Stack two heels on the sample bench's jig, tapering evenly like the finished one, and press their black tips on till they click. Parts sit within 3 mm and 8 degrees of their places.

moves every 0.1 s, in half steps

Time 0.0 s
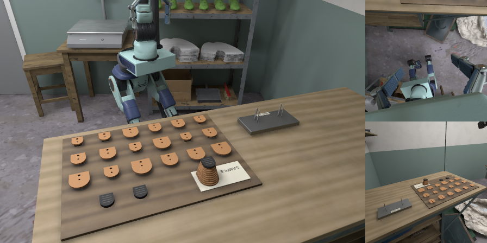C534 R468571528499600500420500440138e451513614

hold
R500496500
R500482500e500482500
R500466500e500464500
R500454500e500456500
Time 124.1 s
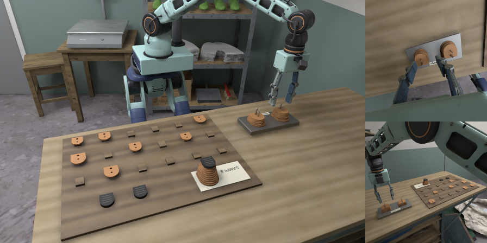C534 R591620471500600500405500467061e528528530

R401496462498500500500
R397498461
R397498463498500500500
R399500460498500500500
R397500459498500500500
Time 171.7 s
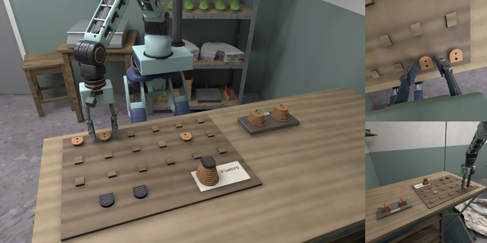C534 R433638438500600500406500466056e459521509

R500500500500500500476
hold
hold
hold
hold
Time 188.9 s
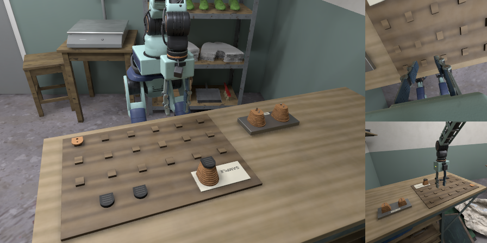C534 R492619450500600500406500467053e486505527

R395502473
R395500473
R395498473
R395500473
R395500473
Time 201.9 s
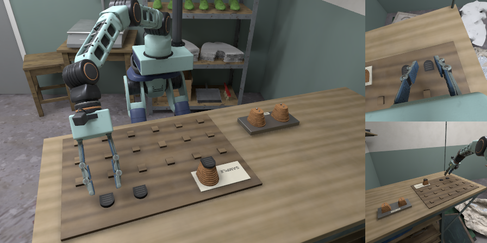C534 R451629372522582447407501463053e450551494

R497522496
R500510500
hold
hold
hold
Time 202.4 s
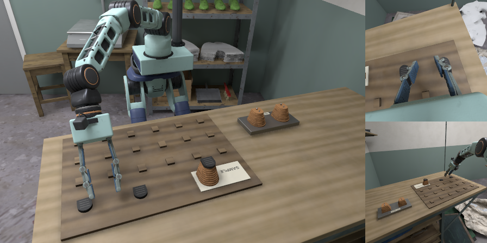C534 R450632372521582447407500463053e450552493

hold
hold
hold
R491500497
R481500495
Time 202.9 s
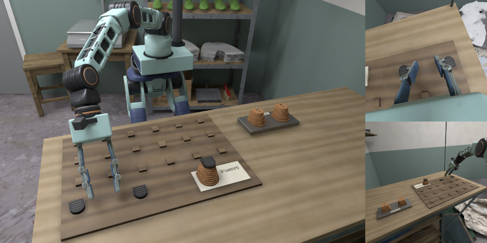C534 R449632371521582447407500463053e450553493

R468502491494498499500
R459502486487496496500
R455502484483496494500
R459500486483496492500
R472498490
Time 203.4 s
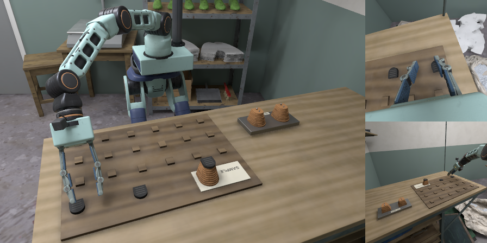C534 R439633368526574438408500460053e441558494

R483500494
R493500497
R496500499
hold
hold
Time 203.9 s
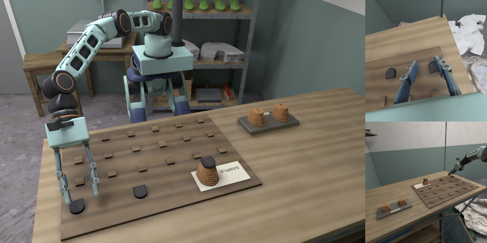C534 R437633367526574438408500460053e439561494

R500500500
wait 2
R494500499498500500500
R486500498496498499500
R483500496491496495500
R483500494485492492500
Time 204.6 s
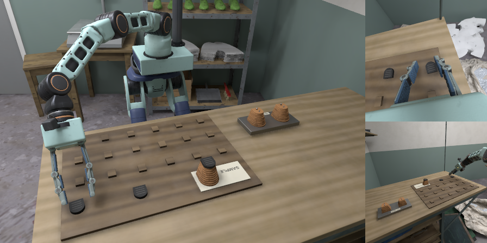C534 R435633367528572436409500459053e437562495

R485500496
R488500498
R496498499
hold
hold
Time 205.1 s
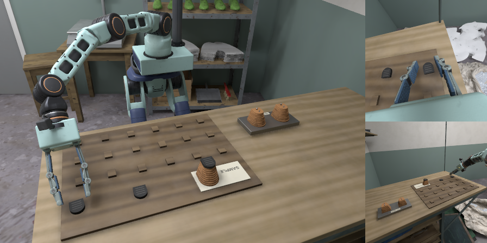C534 R432633366532568434410500457053e434565495

hold
hold
R500514500
R500526500498500500500
R500532500
R498526500
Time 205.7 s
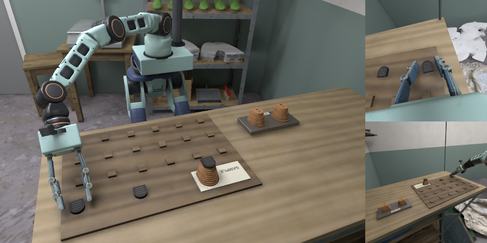C534 R432638367532567433410499457053e433567495

R498516500
R500508500
hold
hold
hold
R500500500500500500476
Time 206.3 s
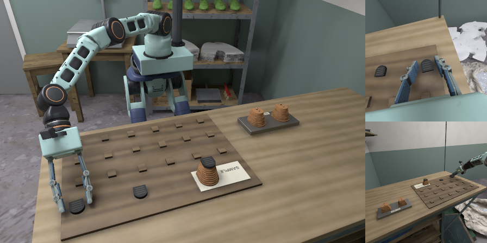C534 R432639367531567433410499457053e433569495

hold
hold
hold
hold
hold
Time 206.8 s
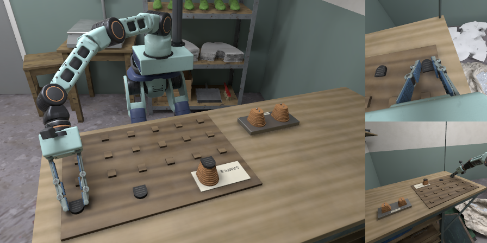C534 R432639367532567433410499457035e433569495

R500492500
R500478500
R502452502
R505426503
R518412513
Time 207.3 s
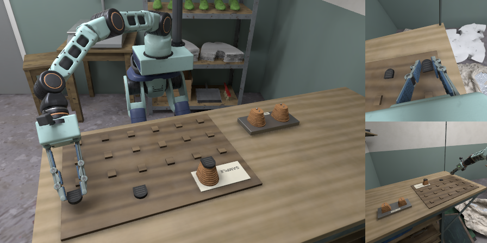C534 R433627367531567433410499457035e433561496

R543420530502500500500
R568444547
R581474557502502500500
R590494561
R590502561502500500500
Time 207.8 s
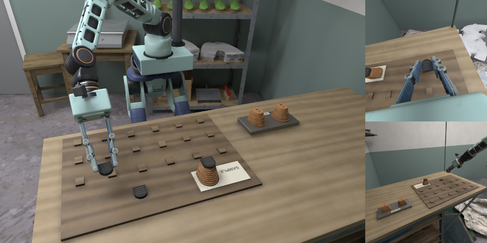C534 R453617380530567432409499459035e436534507

R590504561502500500500
R592502563
R592502563502500500500
R590502561502502500500
R592502561
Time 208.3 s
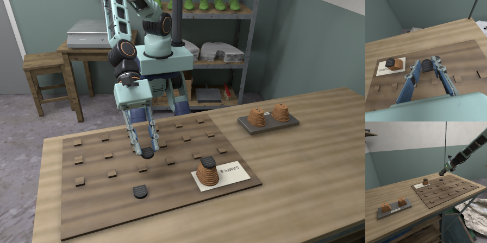C534 R478617397529567432408499460035e441520515

R592502563
R590502563502500500500
R590500561
R592500561502502500500e532478513
R590500561e534480511
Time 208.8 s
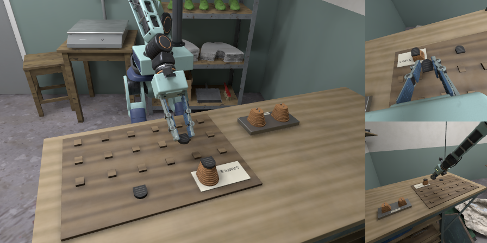C534 R503617414528568432408500461035e449513520

R590502561e542480510
R590500561500500498500e548482509
R590502561e552484508
R592500561500502500500e553486506
R592500561e555488506
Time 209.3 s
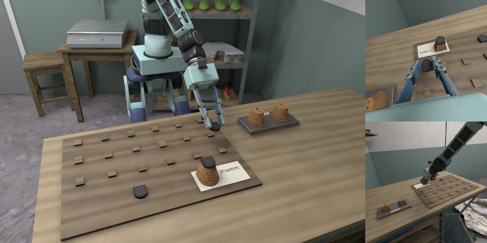C534 R528617431528567431407500463035e462508522

R590500561502502500500e555492506
R590500561e553496504
R590502561e553500504
R590500561500502500500e555502502
R590498561e555506500
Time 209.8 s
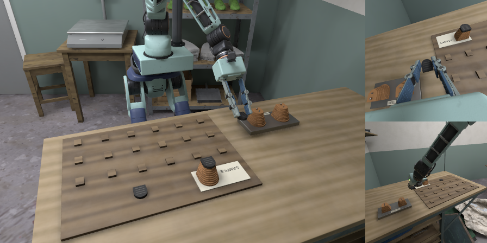C534 R553617448526567431407500464035e477507523

R588500560e554510498
R588502560e556514496
R590500561500502500500e558516497
R592498561e560520497
R590500561500502498500
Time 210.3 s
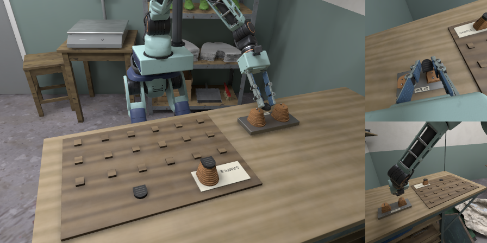C534 R578617464525568431406500466035e492511522

R588500560
R581500555
R568504547
R550508535
R529512520
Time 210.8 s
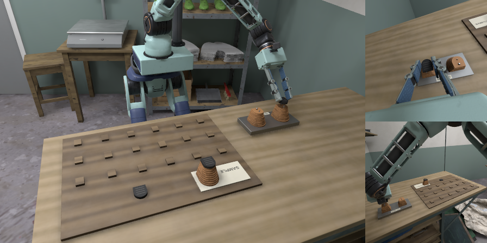C534 R596618476525567430406500466035e507517523

R515512508
R507506503
R500502500502500500500
hold
hold
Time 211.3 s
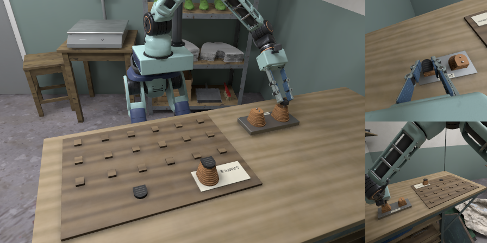C534 R597620477525568431406501466035e509519523

hold
R500504502500502500500
R498510502
R498512502
R498510500
R500508500
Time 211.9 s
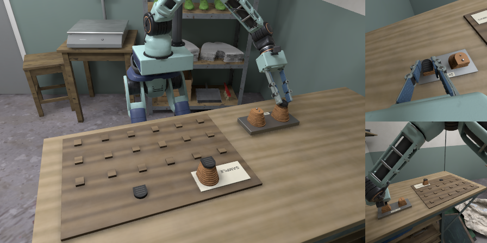C534 R597622477525568431406501467035e510520522

R500506500
R500504500
R500502500500500500504
hold
hold
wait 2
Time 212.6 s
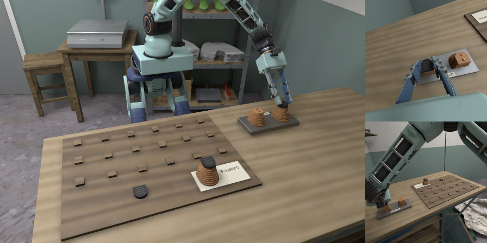C534 R597623477525568431406501467037e511520522

R500504500e501508494
R500510500
R500516500
R500520500
R500524500502500502500
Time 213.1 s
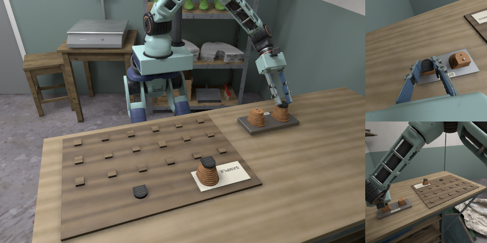C534 R597623477525567430406501467037e511521521

R500528500
R500528500
R500526500
R500516500
R500504500
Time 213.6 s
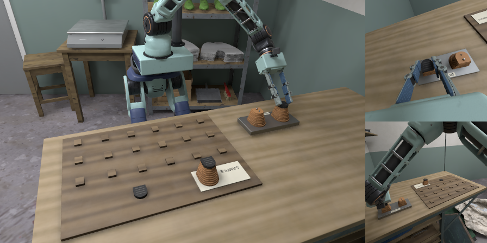C534 R597623477525566429406500467037e511521522

R500498500
R500492500
hold
hold
hold
R500490502498500500516
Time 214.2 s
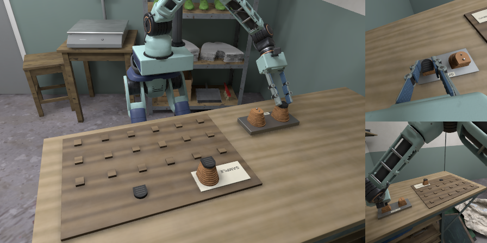C534 R597623477524568431406500467037e511521522

hold
hold
hold
R495496497
R491484493
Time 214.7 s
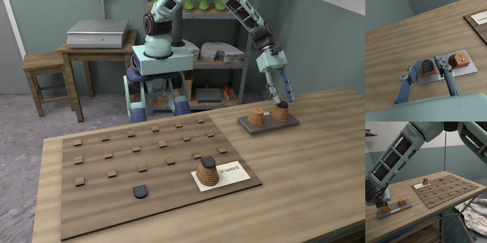C534 R597621477524568430406500467053e510520522

R473478480
R447484459502500500500
R427492442504500501500e438474489
R417498433507500503500e431478486
R415500432509500503500
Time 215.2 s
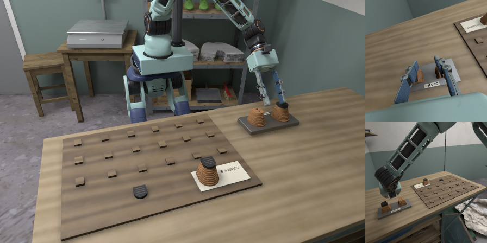C534 R582618465524570432406500467053e497513521

R415500432509500503500
R415500432507500503500
R415500432507500503500
R413500430509500503500e445494494
R415498430509500503500e444498490
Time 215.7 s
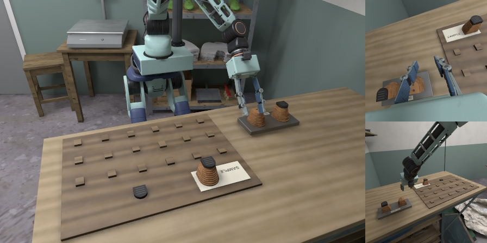C534 R558618447522575438406500466053e481509521

R415500430507500503500
R417500431507500503500
R415500432507500503500
R413498430507500503500
R413498430507500503500
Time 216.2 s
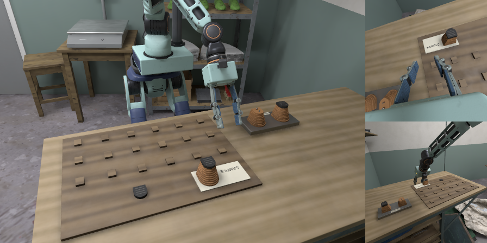C534 R535618428520580443406500466053e467511517

R415500430507500503500
R415500430507500503500
R413500430507500505500
R415500432507498503500
R415500432507498503500
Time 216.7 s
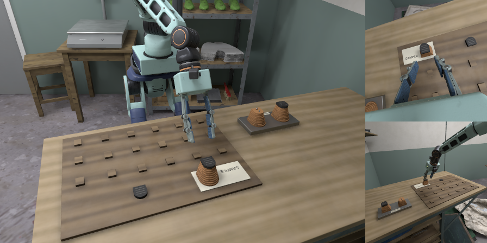C534 R512618410518584450406500466053e449523509

R411498430507500503500
R415498432507500503500
R415500430507500503500
R417502429507500503500
R431504442505500503500e494562473
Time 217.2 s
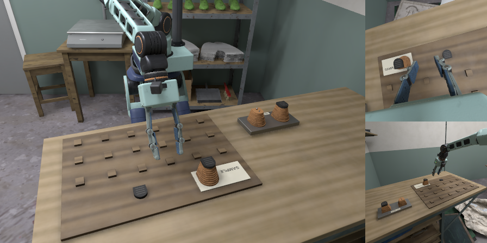C534 R488618391517589457406501465053e441540501

R454508462e487560478
R477510479500500502500e479566483
R483508482500500502500e479582481
R485508484e481602481
R482508488e486592486
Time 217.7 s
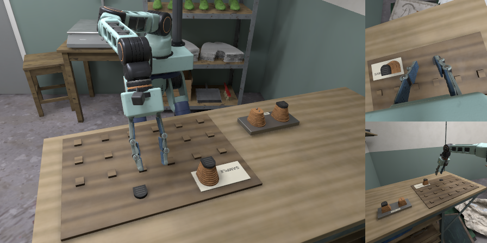C534 R480620384516590459407500464053e436562495

R487504494498504502500e495546495
hold
R504498499498500500500
hold
hold
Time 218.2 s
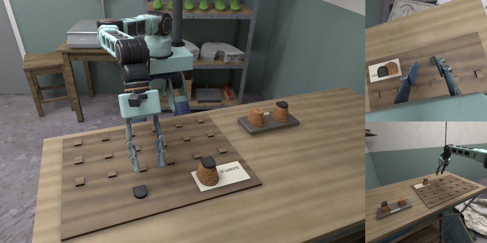C534 R478621384515589458406500466053e435568494

R493508495500502500500e503518495
R491510495e501524496
hold
R500500500
hold
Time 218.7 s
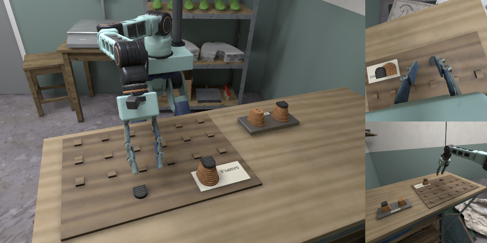C534 R477622383515589458406500467053e435571494

hold
hold
R500492500
R500484500e502480502
R498478500500502500500
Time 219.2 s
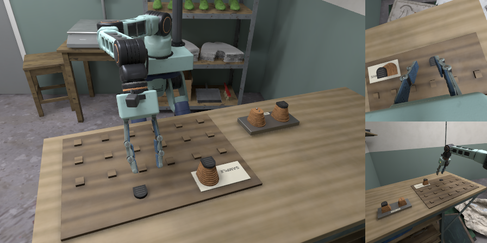C534 R477621383515589458406500467053e436569494

R498482500
hold
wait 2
R498502500
hold
hold
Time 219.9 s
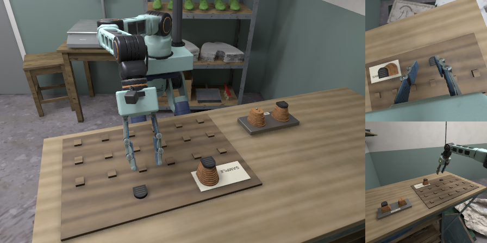C534 R476619383514590458405500467053e436568494

hold
R500494500
R500486500e502482502
R498484500e501476504
R496490501e500482502
R498498500500502500500
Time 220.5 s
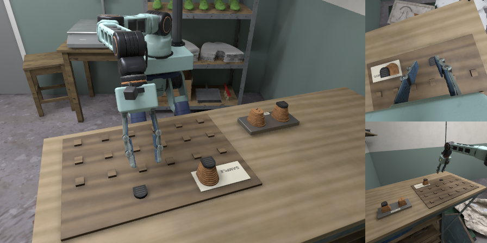C534 R476616383514590458405500467053e436564495

hold
R500500500
hold
hold
R500504498
